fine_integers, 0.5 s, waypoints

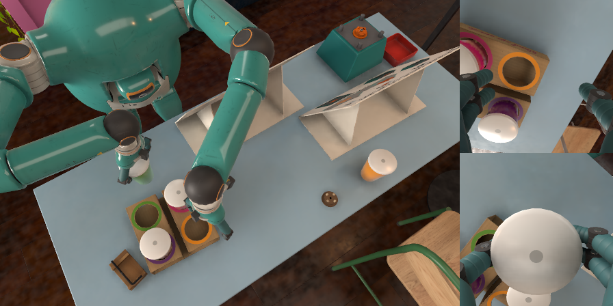R 367 -101 924, -13 -12 -98, -68 73 1, 64, tips 0 -42 145, 12 39 141, -12 40 141. L 597 8 927, 2 -3 -100, 96 29 1, 96, tips 0 57 146, 12 -56 147, -12 -56 147. Base. Camera 786 -31 1706, -38 20 -90, 48 88 -1
36700,-10149,92447,10850,-27668,886,6428,0,-4164,14487,1151,3922,14062,-1152,4027,14118,59706,791,92654,18496,24937,-218,9596,0,5745,14561,1152,-5560,14677,-1151,-5563,14707,0,0,0

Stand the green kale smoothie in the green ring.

46743,-14204,92134,10865,-27724,900,4996,0,-2228,14209,1151,2233,13687,-1152,2326,13717,62872,14603,93359,23067,21922,889,9653,0,5783,14582,1152,-5529,14659,-1152,-5598,14703,-10,2,1
